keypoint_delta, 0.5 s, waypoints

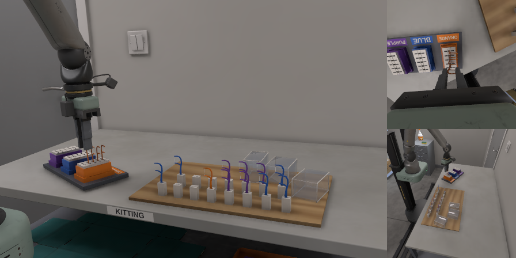R -284 252 948, 1 100 -2, 66 -2 -75, 19. Base. Camera 359, -1 23 97, 100 5 0

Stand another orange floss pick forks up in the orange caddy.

R500514500503500497497500504
